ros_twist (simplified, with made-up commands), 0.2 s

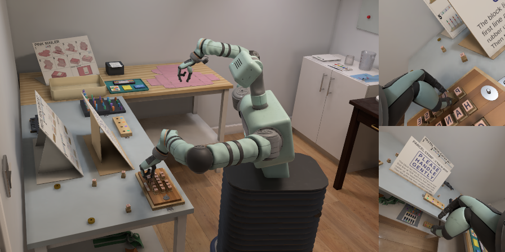R 398 -400 303, 0 0 -100, 100 0 0, 10, tips 13 23 104, 13 55 105, 5 36 62. L 557 121 52, -7 -15 -99, -92 -38 12, 4, tips 13 -27 105, 14 -49 106, 5 -37 56. Base. Camera 504 1485 970, -7 -89 -44, -100 5 5

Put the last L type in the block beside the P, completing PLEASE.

right_twist: {linear: {x: 0.000, y: -0.002, z: -0.001}, angular: {x: 0.00, y: 0.00, z: 0.00}}
right_gripper: {position: 0.011}
right_thumb: {thumb_x: 0.000, thumb_y: 0.000, thumb_z: 0.000}
right_index: {index_x: 0.000, index_y: 0.000, index_z: 0.000}
right_middle: {middle_x: 0.000, middle_y: 0.000, middle_z: 0.000}
left_twist: {linear: {x: -0.009, y: -0.016, z: -0.012}, angular: {x: 0.44, y: -0.20, z: 0.00}}
left_gripper: {position: 0.000}
left_thumb: {thumb_x: 0.006, thumb_y: 0.002, thumb_z: -0.002}
left_index: {index_x: 0.000, index_y: 0.000, index_z: 0.000}
left_middle: {middle_x: 0.000, middle_y: 0.000, middle_z: 0.000}
cmd_vel: {linear: {x: 0.000, y: 0.000}, angular: {z: 0.00}}
